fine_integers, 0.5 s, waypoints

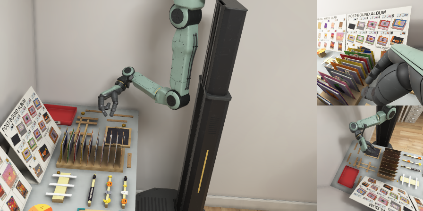R 394 -20 166, -11 71 -70, 98 18 2, 1, tips 20 41 149, 22 71 150, 8 53 89, -13 48 80. Base. Camera 326 1595 1071, -10 -88 -46, -99 5 12
39383,-1992,16595,-15611,-18931,-6852,137,1963,4115,14887,2152,7051,15005,784,5273,8925,-1320,4815,7995,0,0,0

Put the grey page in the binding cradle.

43158,3550,12943,-14659,-14691,-10610,220,1959,4131,14884,2145,7088,15013,781,5264,8886,-1320,4817,8022,26,0,4
